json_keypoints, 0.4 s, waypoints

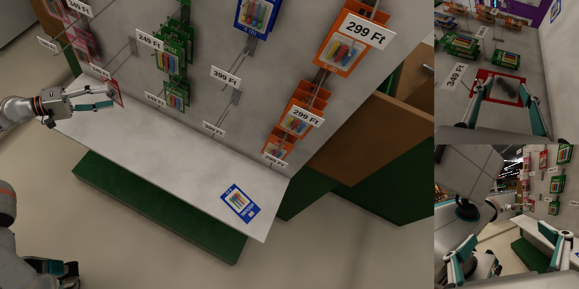R 453 -109 416, -26 95 -18, 95 29 11, 144. L 527 594 229, 100 -2 -1, -1 -2 -100, 69. Camera 600 -57 1057, 25 41 -88, 94 -30 12
{"right": {"points": [484.7, -222.9, 438.1, 374.9, -132.9, 406.9, 530.9, -85.7, 425.0]}, "left": {"points": [407.2, 596.3, 229.9, 526.8, 592.9, 184.2, 527.6, 594.6, 273.5]}}

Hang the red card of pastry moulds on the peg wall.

{"right": {"points": [484.9, -223.0, 437.9, 375.1, -133.1, 406.8, 531.0, -85.9, 424.8]}, "left": {"points": [422.8, 612.8, 225.5, 542.3, 609.7, 180.8, 543.2, 611.3, 267.9]}}
